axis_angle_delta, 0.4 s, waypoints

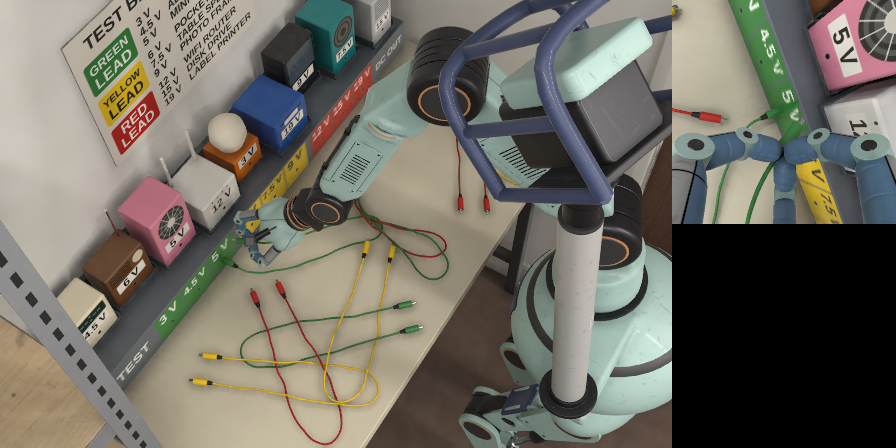R 526 233 131, 62 26 -74, 60 -76 24, 4, tips 0 -11 132, 8 5 131, -8 6 133. Base. Camera -164 806 1541, 34 -41 -84, -83 -55 -7

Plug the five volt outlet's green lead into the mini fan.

position: 3.6 6.1 -0.4; rotation: 0.15 -0.12 -0.98 15.5; gripper: 0.0; thumb: 0.0 0.5 -0.3; index: -0.4 -0.2 -0.2; middle: 0.7 -0.5 -0.5
base: 0.0 0.0 0.0
